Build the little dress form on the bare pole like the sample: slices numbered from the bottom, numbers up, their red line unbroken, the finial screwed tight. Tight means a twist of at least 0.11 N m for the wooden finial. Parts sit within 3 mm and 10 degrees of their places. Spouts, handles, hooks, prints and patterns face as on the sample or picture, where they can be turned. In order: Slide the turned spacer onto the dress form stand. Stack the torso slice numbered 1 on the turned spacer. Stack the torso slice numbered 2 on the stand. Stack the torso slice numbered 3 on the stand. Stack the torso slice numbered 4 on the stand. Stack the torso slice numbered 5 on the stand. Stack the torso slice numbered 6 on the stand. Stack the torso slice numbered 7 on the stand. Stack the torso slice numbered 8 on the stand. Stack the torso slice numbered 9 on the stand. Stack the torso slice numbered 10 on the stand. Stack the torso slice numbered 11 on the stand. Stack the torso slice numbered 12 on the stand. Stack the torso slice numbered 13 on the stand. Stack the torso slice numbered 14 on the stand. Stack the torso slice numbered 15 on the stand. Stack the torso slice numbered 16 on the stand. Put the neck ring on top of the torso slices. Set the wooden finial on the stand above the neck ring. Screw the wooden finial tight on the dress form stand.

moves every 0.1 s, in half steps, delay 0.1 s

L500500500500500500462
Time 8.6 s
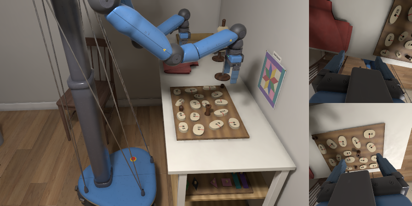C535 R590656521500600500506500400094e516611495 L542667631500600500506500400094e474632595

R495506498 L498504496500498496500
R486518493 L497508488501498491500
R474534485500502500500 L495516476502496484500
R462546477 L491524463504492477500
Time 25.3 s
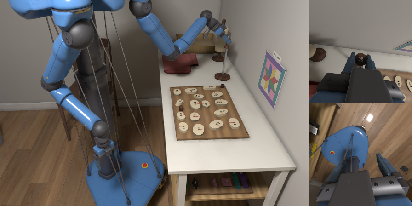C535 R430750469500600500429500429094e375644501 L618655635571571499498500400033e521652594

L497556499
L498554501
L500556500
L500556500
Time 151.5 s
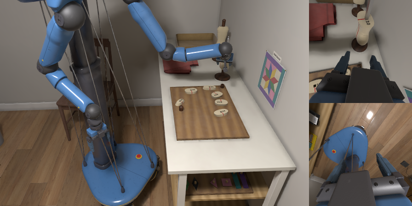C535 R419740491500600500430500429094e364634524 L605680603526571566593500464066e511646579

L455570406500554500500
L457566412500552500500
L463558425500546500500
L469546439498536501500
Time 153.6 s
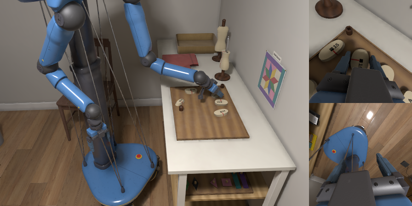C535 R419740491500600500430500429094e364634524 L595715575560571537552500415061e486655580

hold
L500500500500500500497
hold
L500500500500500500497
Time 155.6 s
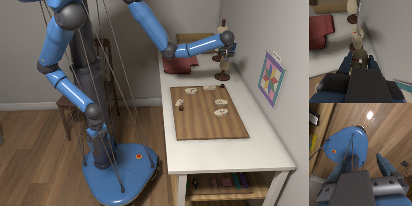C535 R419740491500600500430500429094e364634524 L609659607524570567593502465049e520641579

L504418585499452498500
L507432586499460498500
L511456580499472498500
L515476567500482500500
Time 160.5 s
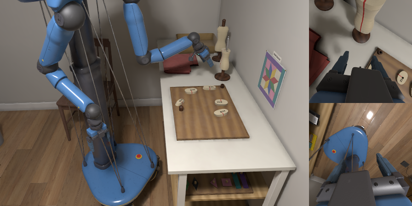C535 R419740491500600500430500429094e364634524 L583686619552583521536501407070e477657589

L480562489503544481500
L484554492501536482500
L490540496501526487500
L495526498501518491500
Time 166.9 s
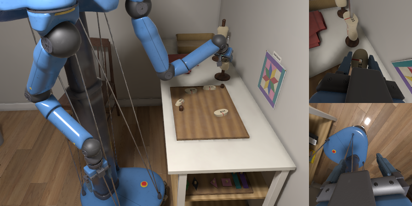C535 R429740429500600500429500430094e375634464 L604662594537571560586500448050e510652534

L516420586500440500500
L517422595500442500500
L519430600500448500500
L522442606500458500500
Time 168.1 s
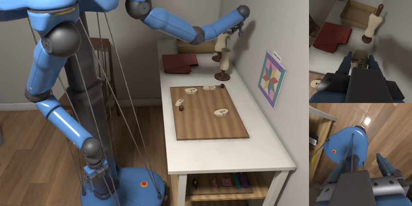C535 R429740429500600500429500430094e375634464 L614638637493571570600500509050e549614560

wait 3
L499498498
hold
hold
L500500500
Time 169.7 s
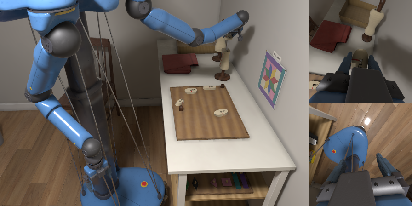C535 R429740429500600500429500430094e375634464 L614645637494570571600500509050e548617559

L500538500500500500500
L500554500
L500558500
L500552500500500500508
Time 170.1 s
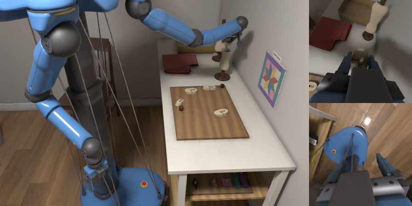C535 R429740429500600500429500430094e375634464 L614654637494570571600500510051e547618559

L500540500
L500528500
L500516500500500500514
L500506500
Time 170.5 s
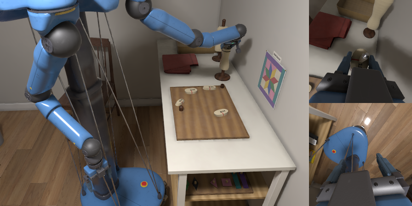C535 R429740429500600500429500430094e375634464 L614664637493570571600500510053e547618559

hold
hold
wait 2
L499490483
L501482465
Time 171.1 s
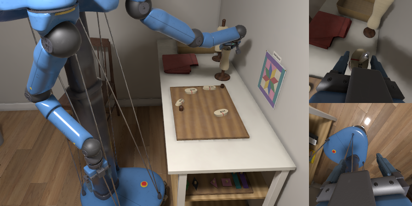C535 R429740429500600500429500430094e375634464 L614665637493570571600500510067e547617559

L492482443
L478490425
L448518422
L422546426500498500527
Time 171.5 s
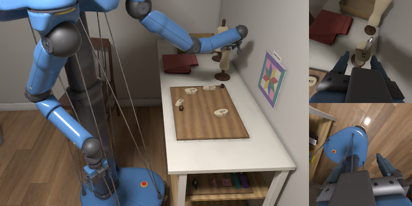C535 R429740429500600500429500430094e375634464 L612662625494571571600500509067e543626552

L410564433
L408568438
L408570438
L408570438501498502500
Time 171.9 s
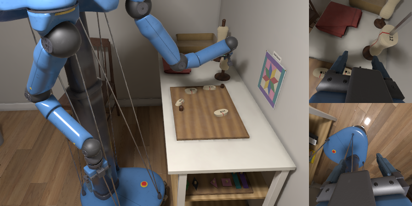C535 R429740429500600500429500430094e375634464 L594674610494571570599499510082e524644541

L409568440
L410568439
L413566441500498500500
L416562443
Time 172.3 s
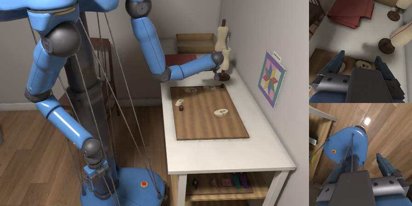C535 R429740429500600500429500430094e375634464 L574689596493570571599500511094e502654531

L426554452498498501500
L441544461
L459532474
L475520482
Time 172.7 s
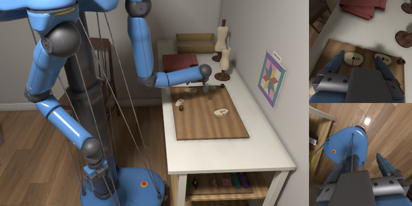C535 R429740429500600500429500430094e375634464 L557701586492571570599500512094e484657525

L488510492
hold
L500500500
hold
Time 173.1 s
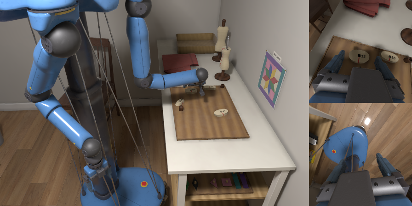C535 R429740429500600500429500430094e375634464 L554704583492571570599500512094e481657524

L500500500
L499506507
L498516516
L497524525
L496530528500500500497
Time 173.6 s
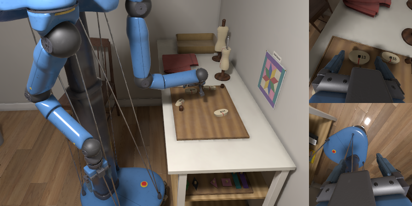C535 R429740429500600500429500430094e375634464 L553706585492571570599500512094e481657524

L497532519
L499530509
L500524504
L500516500500500500497
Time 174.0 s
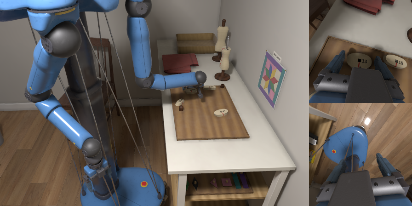C535 R429740429500600500429500430094e375634464 L553713589491571570599500512091e483657525

L499508498
L500502500500500500497
hold
L500500500500500500497
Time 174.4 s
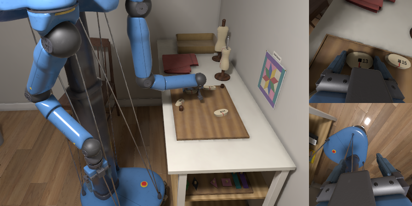C535 R429740429500600500429500430094e375634464 L553715589491571570599500512085e483657525

hold
L500500500500500500497
hold
hold
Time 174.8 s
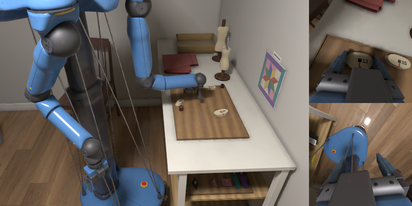C535 R429740429500600500429500430094e375634464 L553715589491571570599500512081e483657525

L500482500500500500497
L503460501500504500500
L515436511500516500500
L531418522500528500497
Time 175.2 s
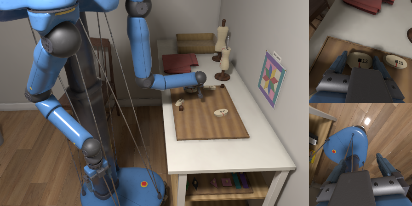C535 R429740429500600500429500430094e375634464 L553711589492571570599500511078e482657525

L545410531500542500500
L555408538500552500500
L560410540502556499500
L560414540502558499497
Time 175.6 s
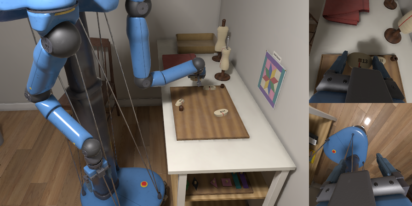C535 R429740429500600500429500430094e375634464 L563692596514571569598500481076e481657524

L559416539501558502500
L559416539501558502500
L561416538502558499500
L561416538502556499500
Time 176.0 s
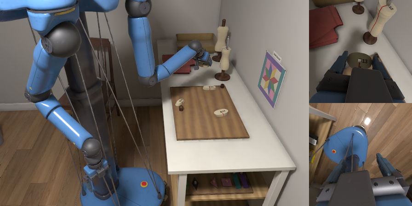C535 R429740429500600500429500430094e375634464 L576673604542571557580500441075e488657529

L561416538500556500500
L562418541500558500500
L568418546500558500500
L575420551500556500500
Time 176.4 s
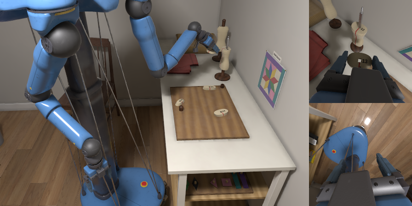C535 R429740429500600500429500430094e375634464 L590654613562571534548500412075e503652545

L579432556500548500500
L579446561500538500500
L573470557500522500500
L561490549500508500500
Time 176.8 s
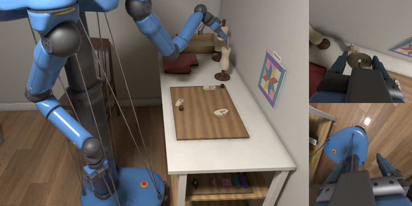C535 R429740429500600500429500430094e375634464 L607639626570571509513500401075e519636568

L544500534500502500500
L529504523
L515504511
hold
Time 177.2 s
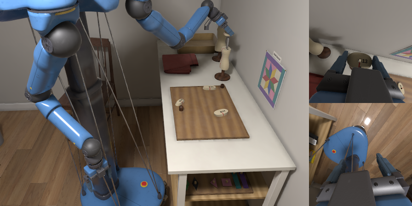C535 R429740429500600500429500430094e375634464 L617638634570571505508500400075e526626576

hold
hold
L500510500
L500520500
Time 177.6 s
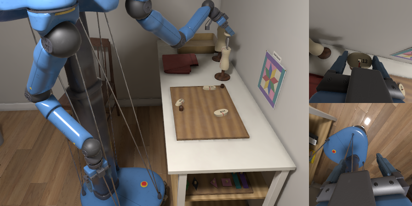C535 R429740429500600500429500430094e375634464 L618638635570571506508500400075e527625576

L500524500500502500500
L499524498
L498522501
L498522501
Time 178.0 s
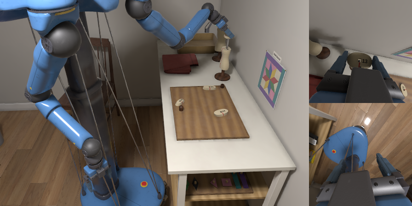C535 R429740429500600500429500430094e375634464 L618643635570571505508500400075e526627575

L500524500
L500528500
L500540500
L500548500
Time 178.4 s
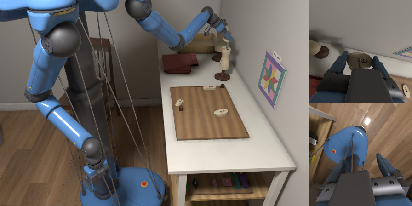C535 R429740429500600500429500430094e375634464 L618648635570571505508500400076e525628574

L500548500500500500508
L500542500
L499532498500500500508
L499524498500500500514
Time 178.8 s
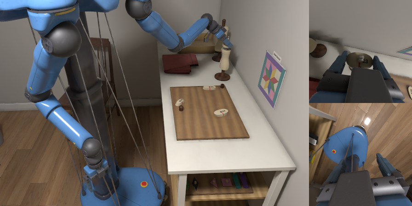C535 R429740429500600500429500430094e375634464 L618659635570571505507500400079e524630573

hold
hold
hold
hold
hold
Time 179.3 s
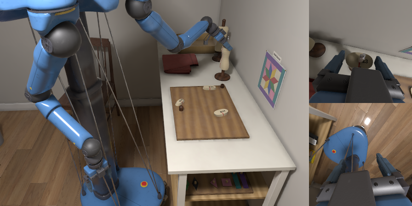C535 R429740429500600500429500430094e375634464 L618662635570571505507500400093e524630572

L484492498
L468482496500498500500
L451478486500494500500
L441484468500486500500
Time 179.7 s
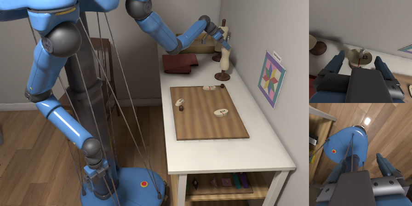C535 R429740429500600500429500430094e375634464 L613659634570571506509500400093e521632571

L454506435500470500500
L470528404500454500500
L479542392500448500500
L486546391500448500500
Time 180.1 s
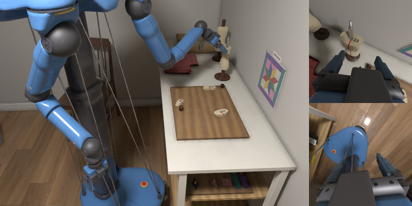C535 R429740429500600500429500430094e375634464 L603662618566571525535500406093e511646555

L488548392500448500500
L487550395500446500500
L485550396500446500500
L485548394499446498500
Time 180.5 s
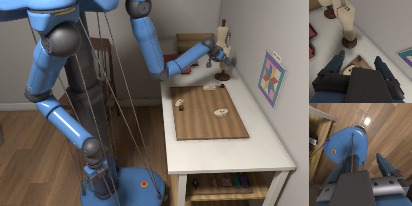C535 R429740429500600500429500430094e375634464 L600673594551571549569500428093e502654535

L487548393499446498500
L486550391500446500500
L486548391500446500500
L486550391500444500500
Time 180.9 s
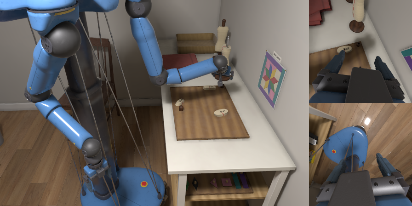C535 R429740429500600500429500430094e375634464 L597684570527570566592500461093e501655527

L485550389498444501500
L484548388498446501500
L485548389497446499500
L485546396497448499500
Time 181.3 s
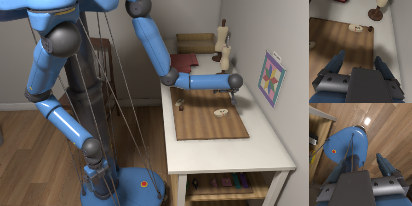C535 R429740429500600500429500430094e375634464 L593695545498570571600500502093e514651519

L488540412498456501500
L491530430498466501500
L493522451497476499500
L496514469497484499500
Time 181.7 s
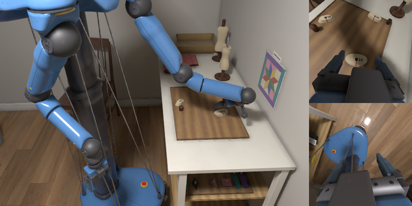C535 R429740429500600500429500430094e375634464 L591703527477570568595500532093e529642510

L498506486
hold
hold
hold
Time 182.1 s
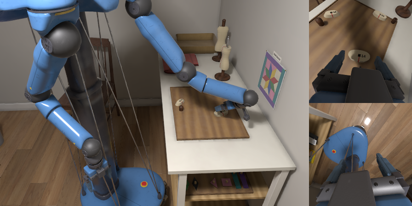C535 R429740429500600500429500430094e375634464 L590704524474570566593500537093e533639508

hold
L497508508
L492516516
L488524524
L489530526498500501497
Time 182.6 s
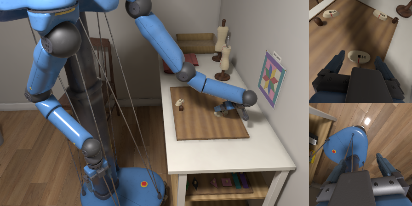C535 R429740429500600500429500430094e375634464 L590706526474570566593500537093e532640509

L492530518
L496528510
L499524503
L500518500500500500497
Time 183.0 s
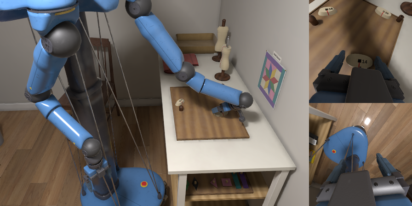C535 R429740429500600500429500430094e375634464 L588713530474571566593500537090e532640510

L500510500
L500504500500500500497
hold
hold
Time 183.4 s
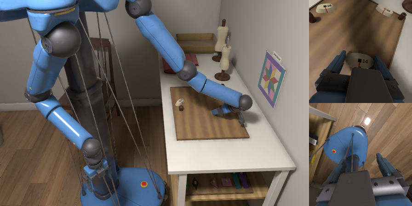C535 R429740429500600500429500430094e375634464 L588715530474571566593500537086e534638510

L500502500499500498497
hold
hold
L500500500500500500497
L500498500
